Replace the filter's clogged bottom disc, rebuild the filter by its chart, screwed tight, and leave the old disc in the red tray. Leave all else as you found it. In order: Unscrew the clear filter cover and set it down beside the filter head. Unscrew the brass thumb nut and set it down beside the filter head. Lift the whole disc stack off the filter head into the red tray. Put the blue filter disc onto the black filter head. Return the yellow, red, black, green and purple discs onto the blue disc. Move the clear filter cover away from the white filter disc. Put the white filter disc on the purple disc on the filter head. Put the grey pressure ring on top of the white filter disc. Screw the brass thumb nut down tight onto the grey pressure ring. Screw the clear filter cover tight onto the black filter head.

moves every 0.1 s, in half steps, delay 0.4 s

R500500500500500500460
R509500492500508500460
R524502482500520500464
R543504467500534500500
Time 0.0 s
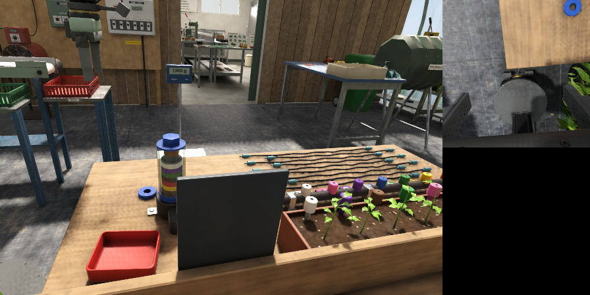C525 R420531420500600500524500403110e335447402

R557506454500548500500
R568506445500556500500
R573506443500560500500
R574506441498562499500
R574508441499562498500
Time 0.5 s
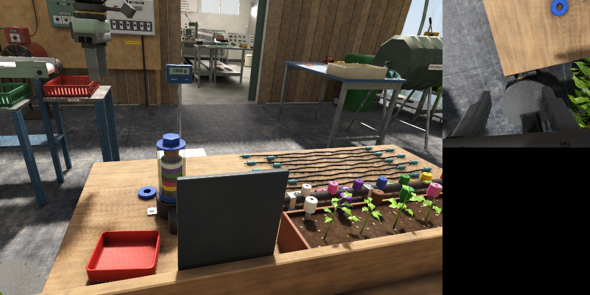C525 R429532414500600500499500400060e342449402

R575508443501562498500
R576506441500562500500
R575508443500562500500
R573508443501562498500
R571506444499558498500
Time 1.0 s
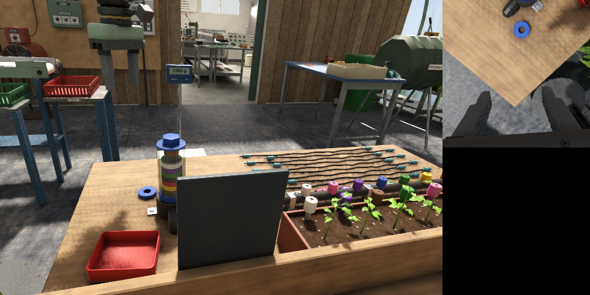C525 R449533398500600500444500417060e360458402

R568506447498556499500
R556506458500546500500
R539504468501532498500
R522500482501518498500
hold
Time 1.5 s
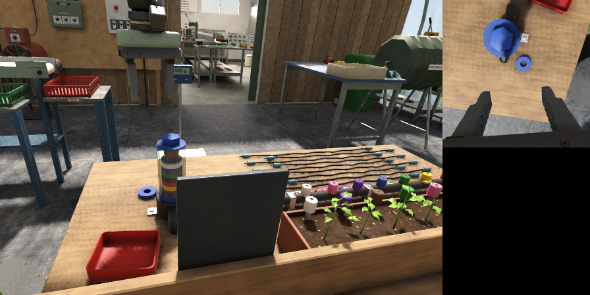C525 R469535382500600500408499461060e380474398

hold
hold
R501504498500500500493
R505522491
R508542486
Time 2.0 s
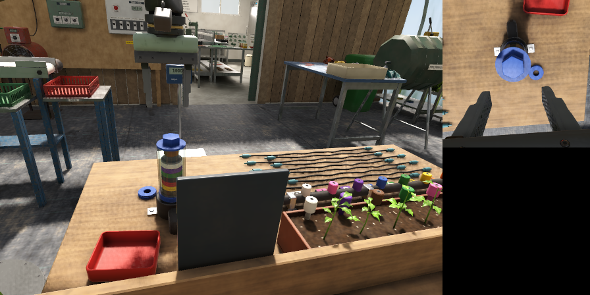C525 R475535378500600500403500476060e386481395

R509556484500498500500
R507560483
R503554488500498500500
R503542497
R499522502
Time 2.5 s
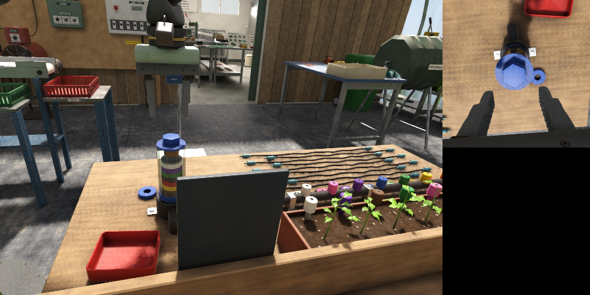C525 R476543375500600500403500476053e388483394

hold
R500500500
hold
R500500500500500500460
R500498500500500500460
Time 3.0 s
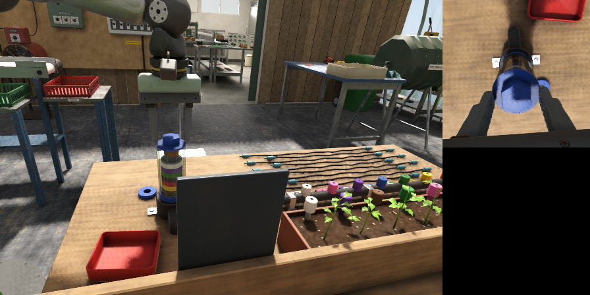C525 R477553374500600500403500475053e389485394

R500500500500500500468
hold
R500500500500496500500
R500500500500480500500
R500500500500458500500
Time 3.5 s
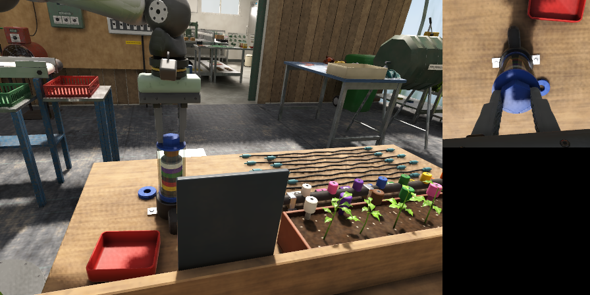C525 R477553374500600500403500475032e389485394

R500500500500426500500
R502498501500398500500
R502498501500388500500
R502498501500388500500
R502498501500388500500
R502498501500388500500
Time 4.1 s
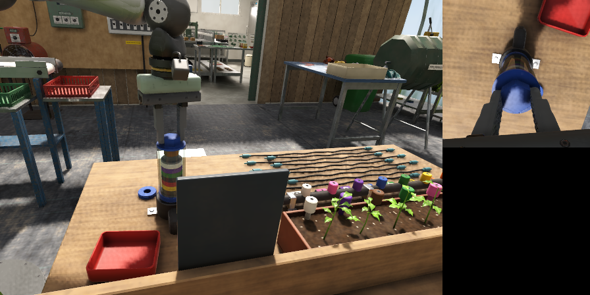C525 R477553374500600500421500438032e388485391

R503498503500388500500
R503498503500386500500
R503498503500386500500
R503498503500388500500
R503498505500388500500
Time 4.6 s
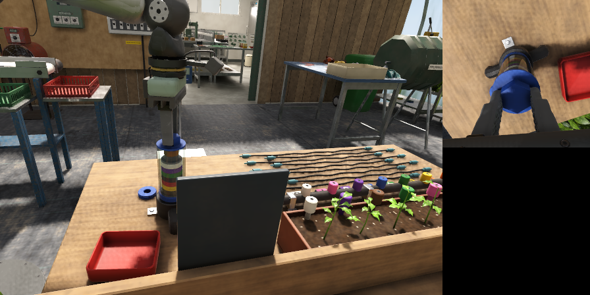C525 R476552373500600500515500401032e387484386

R503498505500388500500
R503498505500388500500
R501498504500388500500
R500498506500386500500
R500498506500386500500
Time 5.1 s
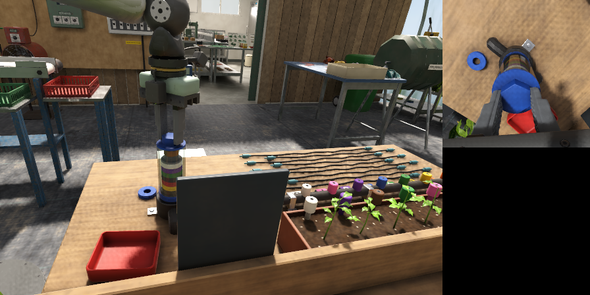C525 R477552373500600500594500465032e387484381

R500498506500388500500
R498498506498396499500
R498500506498434499500
hold
hold
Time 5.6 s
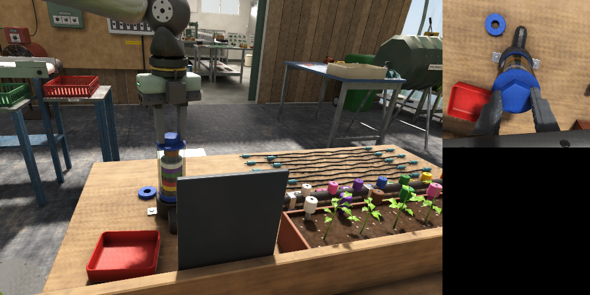C525 R477552373500600500576500565032e387485376

hold
R500500500500500500500
hold
hold
hold
R499500502500500500514
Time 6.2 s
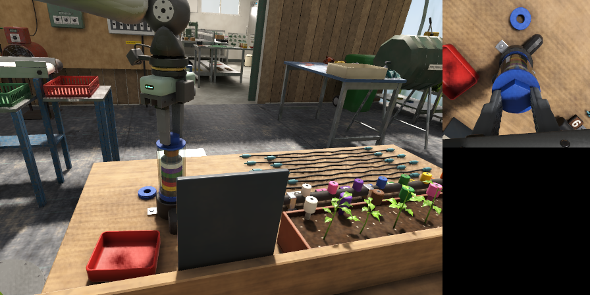C525 R477552373501600500545500590032e387486374

hold
hold
hold
R500500500500520500500
R498500501500564500500
R498500501500600500500
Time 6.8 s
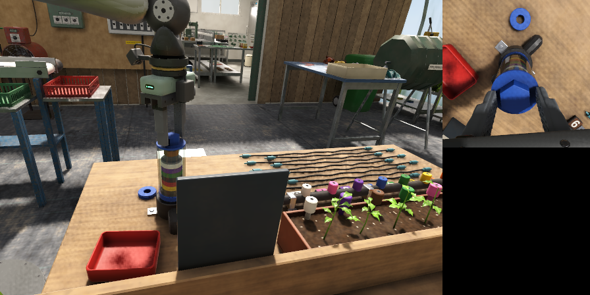C525 R477552373501600500544499590046e387486374

R499498502500612500500
R502498501500614500500
R502500501500616500500
R500500500500616500500
R500500500500616500500
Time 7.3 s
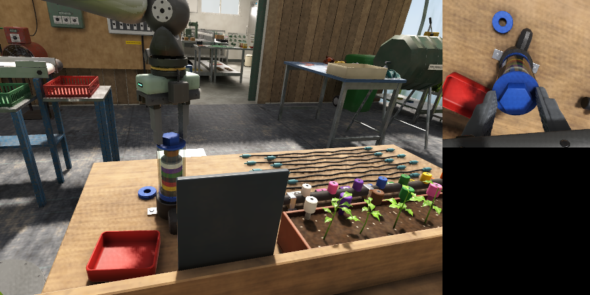C525 R477552374500600500589500545046e386484378

R500500500500614500500
R500502500500614500500
R500500500501614498500
R498500499501616498500
R498500499500616500500
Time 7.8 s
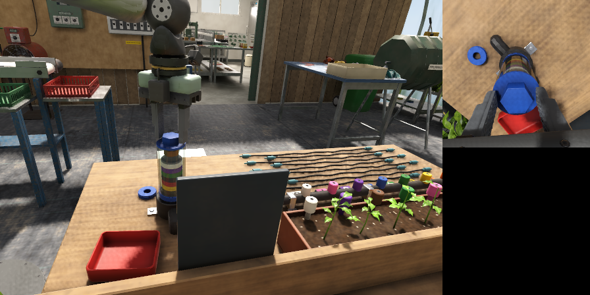C525 R477552374500600500581500442046e387484383

R500500500500616500500
R502500501500614500500
R500500500500614500500
R500500500501616498500
R500500500501614498500
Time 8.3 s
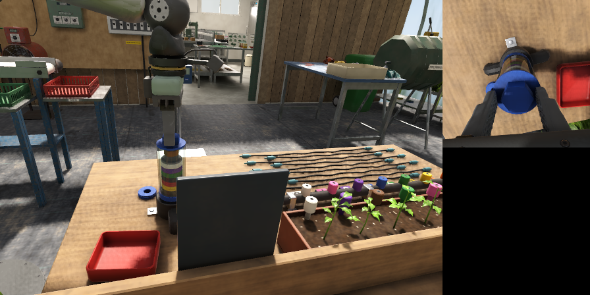C525 R477552374500600500496500400046e388484387

R500500500500614500500
R500502500502616501500
R500500500501616498500
R498500499500614500500
R500500500500614500500
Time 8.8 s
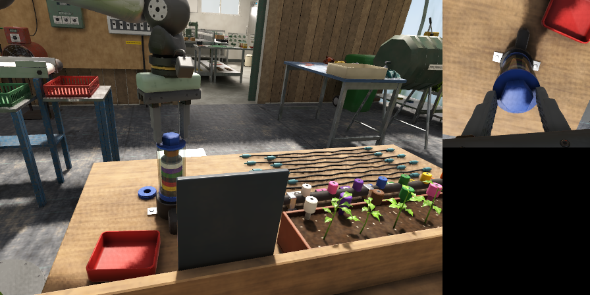C525 R477552374500600500406500467046e389485394

R501500498500616500500
R500500500500596500500
R500500500500552500500
hold
hold
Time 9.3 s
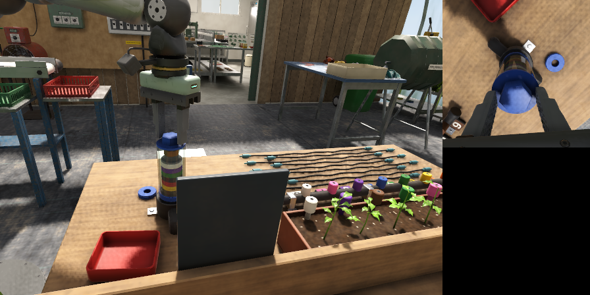C525 R477552374500600500427500569046e390487398

hold
R500500500500500500460
R500500500500500500460
R499500502500500500468
hold
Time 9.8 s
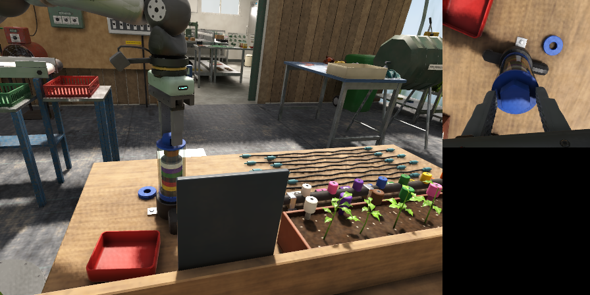C525 R477552374500600500445500583046e390487399

R499500502500482500500
R499500502500436500500
R499500504500398500500
R499500504500386500500
R499500504500384500500
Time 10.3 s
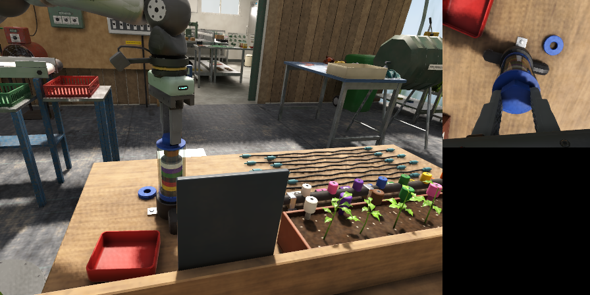C525 R477552373500600500441500581032e390487399

R499500502500382500500
R499500502500382500500
R499500502500384500500
R499500502499384502500
R499500502498382501500
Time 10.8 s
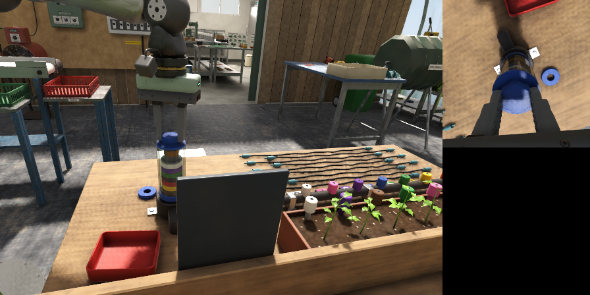C525 R477552373500600500400500492032e389485394

R499500504498382501500
R501500504498384501500
R501500504498384501500
R501500504498384501500
R501500504498382501500
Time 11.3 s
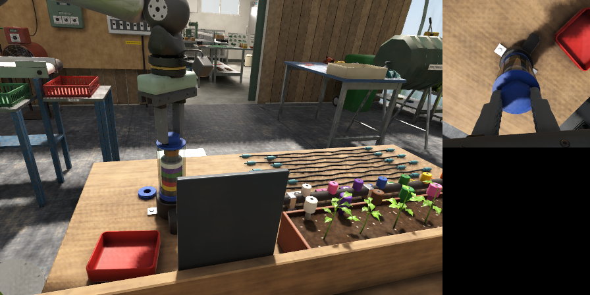C525 R477552373501600500462500408032e388484389

R501500504498382499500
R501500504500384500500
R501500504500384500500
R501500504498382499500
R500500506498382499500
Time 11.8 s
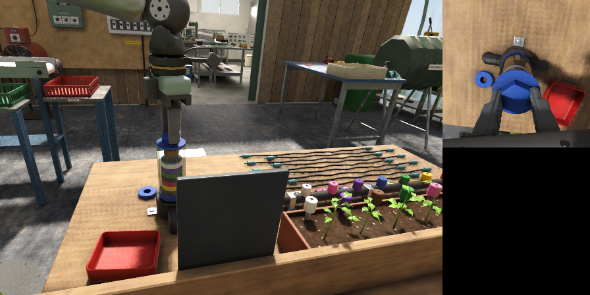C525 R477552373500600500564500423032e387484384

R500500506500382500500
R500500506499382502500
R498500506499382502500
R498500506499384502500
R498500506499402502500
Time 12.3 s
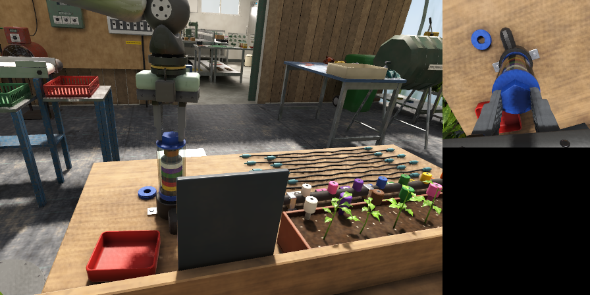C525 R477552373501600500598499521032e387484378

R499500504499446502500
R499500504498482501500
hold
hold
R500500500500500500500
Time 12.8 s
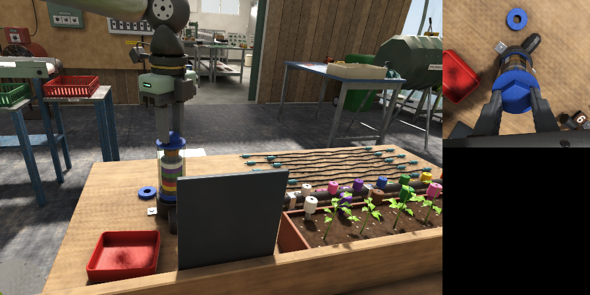C525 R477551373501600500546499589032e386485374

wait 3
R499500502500500500514
hold
hold
R501500498
R501500498500512500500
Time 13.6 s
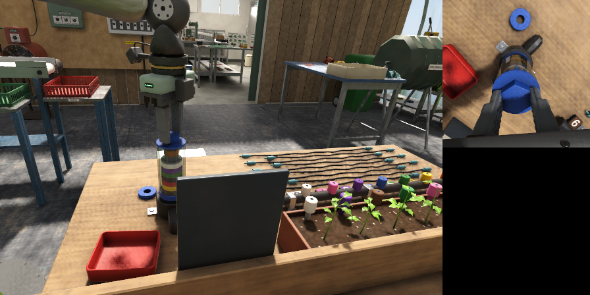C525 R477551373501600500544499590046e386485374

R499500502500554500500
R499500504500594500500
R499500504500610500500
R500500500500614500500
R500500500500616500500
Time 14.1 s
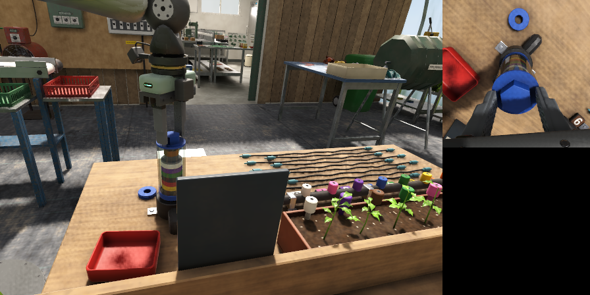C525 R477551373501600500560499580046e386485375

R500500500500616500500
R500500500500614500500
R500500500500614500500
R500500500500616500500
R500500500501616498500
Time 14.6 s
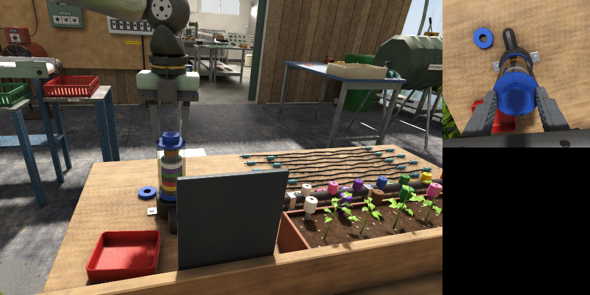C525 R477552374500600500599500486046e387484381

R500500500501614498500
R500500500500614500500
R500500500500616500500
R500500500500616500500
R500500500501614498500
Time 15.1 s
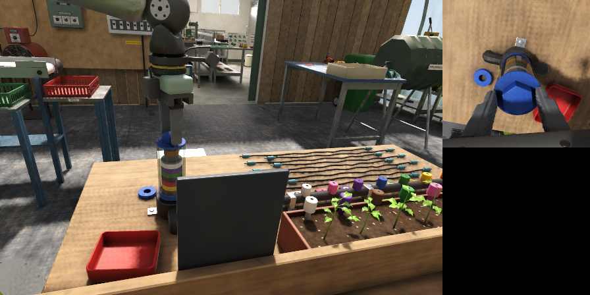C525 R477551374501600500533499406046e387483386

R500502500501614498500
R500500500502616499500
R500500500502616501500
R500500500500614500500
R499500502500614500500
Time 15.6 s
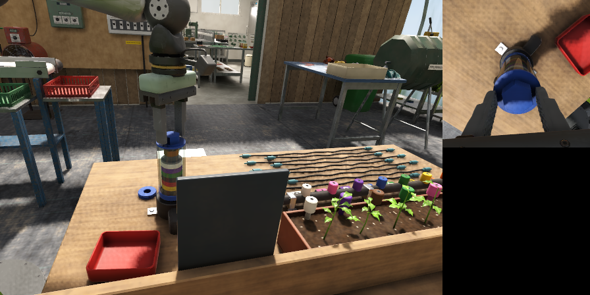C525 R477552374501600499432500427046e388484391

R500500500501616498500
R500500500500616500500
R500500500500614500500
R500500500500604500500
R500500500500562500500
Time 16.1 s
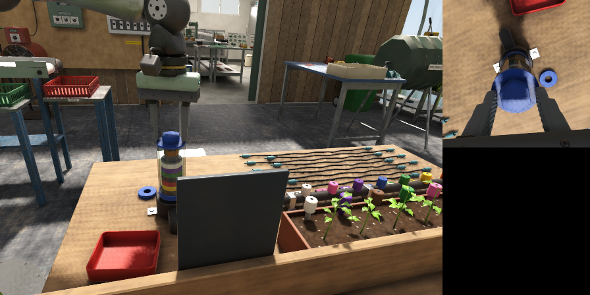C525 R477552374500600500404500527046e389485396

R500500500
hold
hold
R500500500500500500460
R500500500500500500460
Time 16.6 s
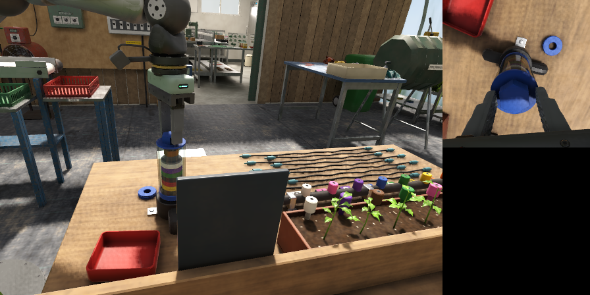C525 R477552374500600500445500583046e390487399

R500500500500500500463
hold
R497500503500488500500
R498500501500446500500
R498500501500406500500
R498498501500388500500
